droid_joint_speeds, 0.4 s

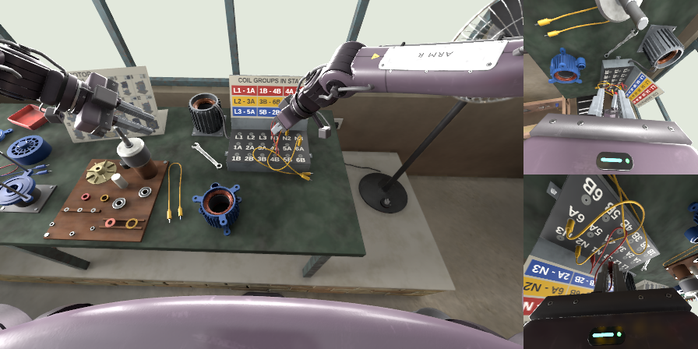R joints 111 24 -125 86 -33 15 111, 620 -26 130, 29 43 -86, -77 63 6, 8. L joints 117 80 -107 104 -62 32 35, 507 287 239, 28 -61 -74, 95 10 28, 24. Torso joints 635. Base. Head 2 55. Camera 128 4 587, 58 2 -82, 4 -100 0

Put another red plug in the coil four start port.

[-0.17, -0.01, -0.05, -0.04, 0.16, -0.19, -0.17, 1.00, 0.00, 0.00, 0.00, 0.01, 0.00, 0.00, 0.00, 0.79, 0.000, 0.000, 0.000, 0.000, 0.00, 0.00]
